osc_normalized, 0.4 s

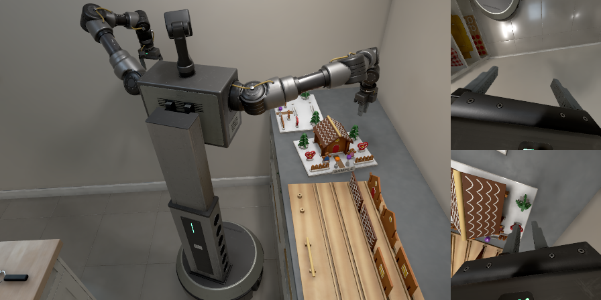R 490 -658 198, 0 -1 -100, 86 -51 0, 24. L 441 454 333, 0 0 -100, 0 100 0, 110. Base. Camera -918 -605 1189, 66 33 -67, 37 -93 -10

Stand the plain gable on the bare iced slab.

[-0.005, -0.007, 0.001, 0.000, 0.000, 0.000, 0.56, 0.006, -0.004, 0.000, 0.000, 0.000, 0.000, -1.00, 0.000, 0.000, -0.177]
